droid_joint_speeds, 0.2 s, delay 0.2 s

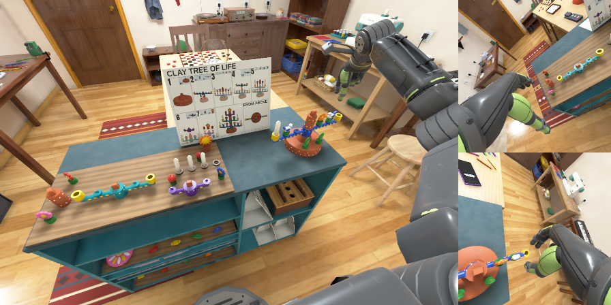R joints 93 60 -75 56 58 -78 30, 568 -602 215, -8 -7 -99, 78 -62 -2, 41, tips 15 19 124, 24 75 126, 6 75 125, -10 40 66, -21 39 60. L joints 114 93 -83 122 87 -84 29, 377 395 266, 1 1 -100, -100 0 -1, 96, tips 15 12 123, 21 -106 124, 4 -106 125, -13 -107 122, -28 -104 102. Torso joints 344. Base. Camera 99 -27 535, 67 -21 -71, -30 -95 0

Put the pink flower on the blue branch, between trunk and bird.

[0.00, 0.00, 0.00, 0.00, 0.00, 0.00, 0.00, 0.57, 0.000, 0.000, 0.000, 0.000, 0.000, 0.000, 0.000, 0.000, 0.000, 0.000, 0.000, 0.000, 0.000, 0.000, 0.000, 0.00, 0.00, 0.00, 0.00, 0.00, 0.00, 0.00, 0.00, 0.000, 0.000, 0.000, 0.000, 0.000, 0.000, 0.000, 0.000, 0.000, 0.000, 0.000, 0.000, 0.000, 0.000, 0.000, 0.000, -0.005, 0.156, 0.00]
